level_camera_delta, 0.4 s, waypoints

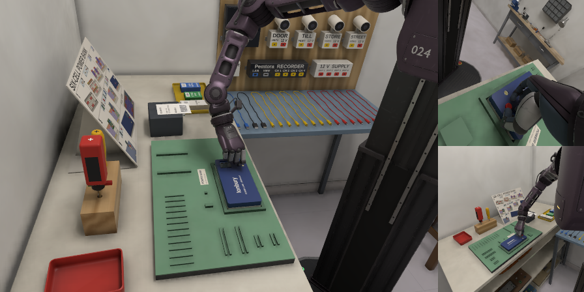R 80 558 764, 3 100 4, 51 2 -86, 9, tips 14 23 91, 15 54 92, 6 37 58, -8 34 51, -18 33 46. Base. Camera 603, 4 55 83, 100 -7 0

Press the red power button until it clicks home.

R498492502500500500491t500505500i501493500m500499505r500499504l500500504 B500500500
